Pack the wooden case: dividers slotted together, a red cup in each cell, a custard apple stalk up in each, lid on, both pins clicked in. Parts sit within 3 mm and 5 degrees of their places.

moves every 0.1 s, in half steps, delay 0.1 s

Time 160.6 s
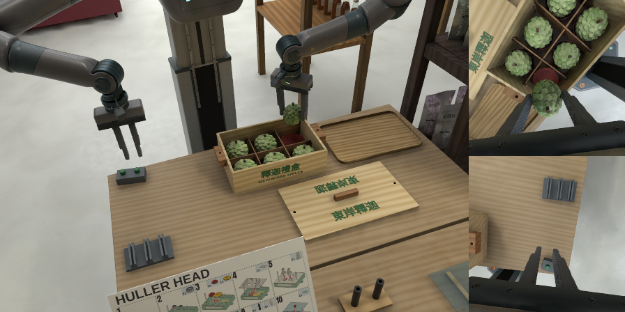C541 R412690473500600500404500474026e333594487 L537708534507599512413500550069e611615550

L502596502e480548507
L502600502e478552508
L502586502
L500566502
L502546502
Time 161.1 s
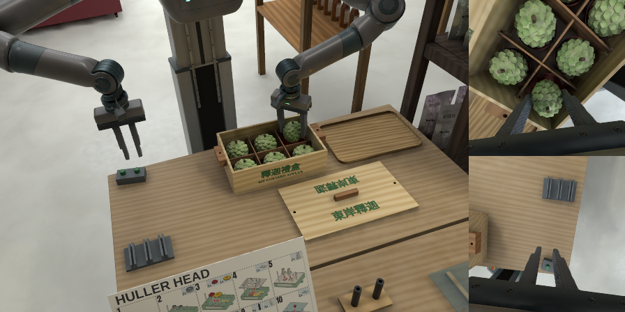C541 R412690473500600500404500474026e333594487 L538728534508599512413501550069e606625550

L500532502
L502518502
L500506502
hold
hold
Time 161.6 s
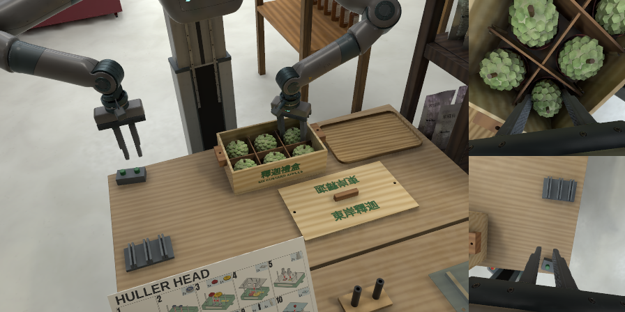C541 R412690473500600500404500474026e333594487 L538733534507599512413501550069e604629551

L500498502500502500516
hold
hold
hold
L502496502
L500482500
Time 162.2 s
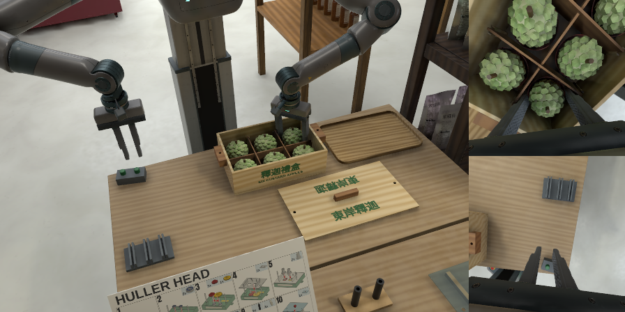C541 R412690473500600500404500474026e333594487 L537733534508599512414501550085e604629551

L500462500
L498426500
L500396500e525444488
L503374494e528428483
L511372484
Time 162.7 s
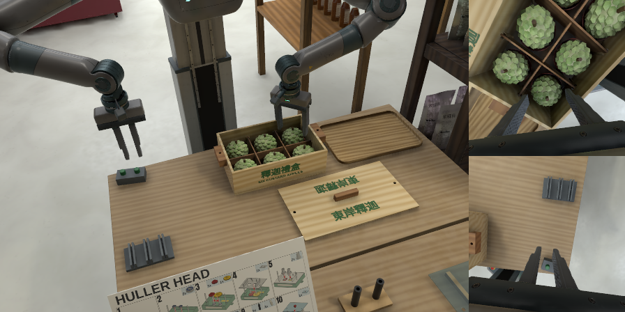C541 R412690473500600500404500474026e333594487 L537720534507599511414501550085e607624550

L527396454500514502500
L543424421497526504497
L558452395495538503500
L565466382495540505497
L565474378493540505500e507444485
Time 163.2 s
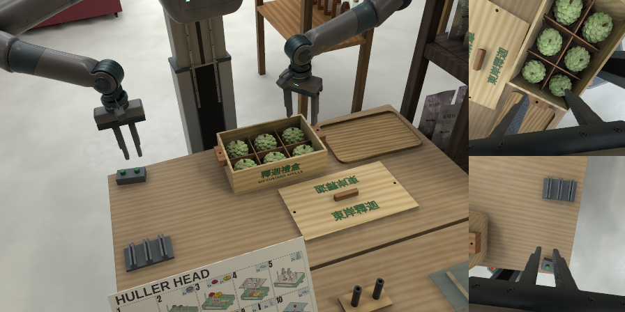C541 R412690473500600500404500474026e333594487 L545702520507599509422500563079e612608547

L565476378495538505497e503448482
L565474380493540505500e498454479
L565474380495540505497e496460479
L565474380493540505500
L563474380495540505497
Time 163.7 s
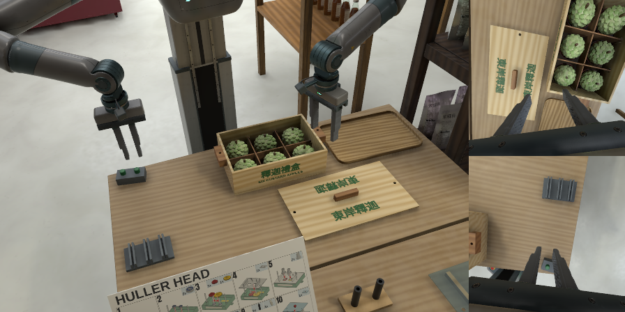C541 R412690473500600500404500474026e333594487 L559697493505600504444499583073e613597544

L562474383495538505500
L557476389495536507497
L547480411495530505500
L534486437495522503497
L520492469
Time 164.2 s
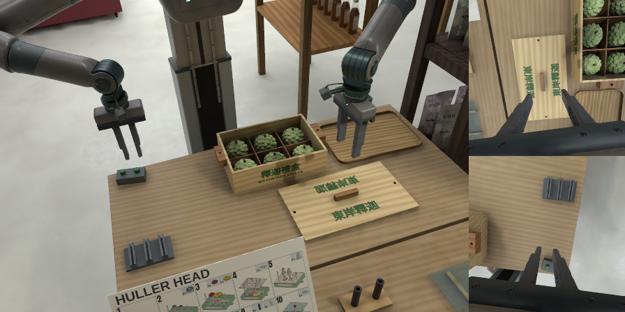C541 R412690473500600500404500474026e333594487 L570692469500600501467500595064e610593539

L508496489498506500497
hold
L500498502500500500497
hold
L502498502500500500497
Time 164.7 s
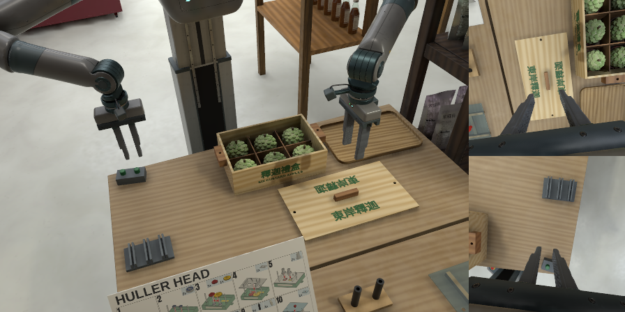C541 R412690473500600500404500474026e333594487 L572692467500600500471500596058e609593537

Le498496498
L499498504500500500497
hold
L500498502500500500497
hold
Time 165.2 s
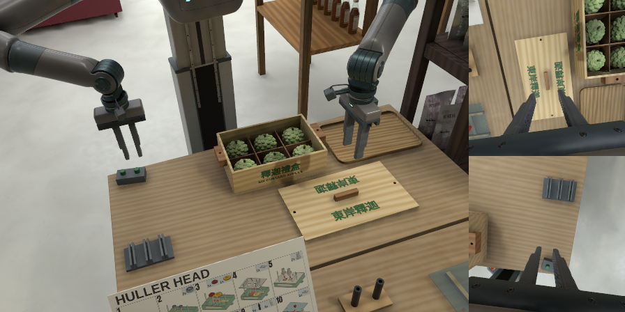C541 R412690473500600500404500474026e333594487 L572692467500600500471500596049e609592537

L502502502498500500496
L502514502
L501534504
L502566502
L500596502e475556483
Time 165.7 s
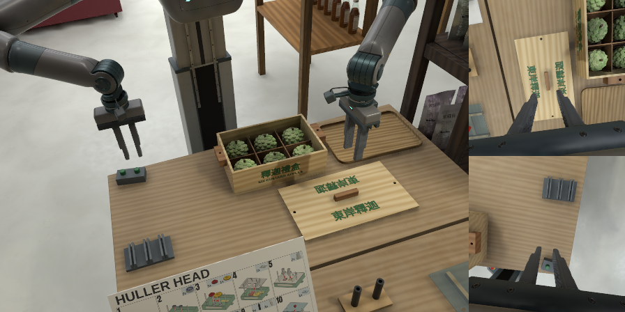C541 R412690473500600500404500474026e333594487 L572695467500600499471501596045e609594537

L502620502500500500500e468568484
L502628502e463574483
L501628504e459578482
L501624504
L501610504
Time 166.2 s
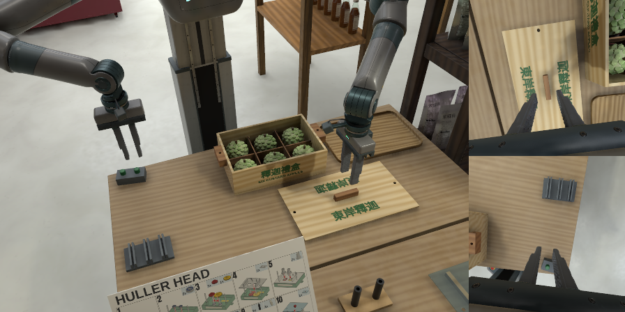C541 R412690473500600500404500474026e333594487 L572721467500600500471500596045e603607534

L500592502
L500570500
L500552502
L502532502
hold
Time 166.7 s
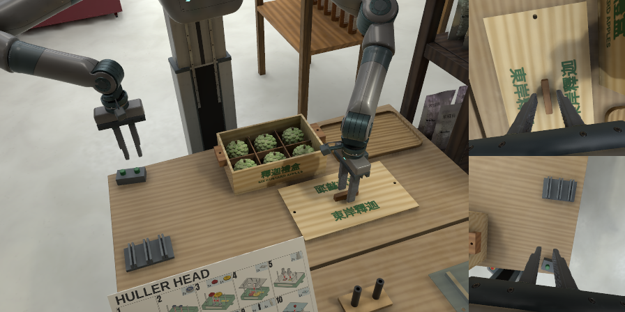C541 R412690473500600500404500474026e333594487 L572738467500600500471500596045e595620533

hold
hold
L500498502500500500460
L502498502500500500460
L500498502500500500463
hold
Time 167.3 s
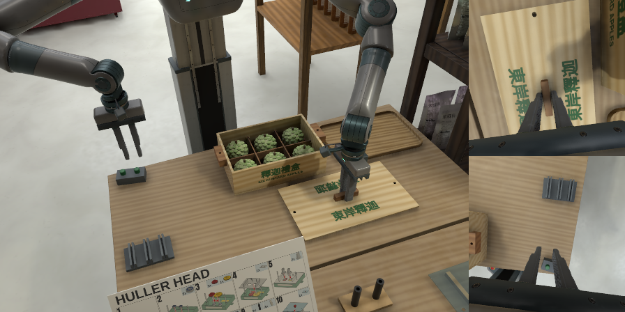C541 R412690473500600500404500474026e333594487 L572740467500600500471500596015e594622532

L502494502
L502480502
L502460502
L500422502e530450504
L500388502e540430503
L500364502e546416506
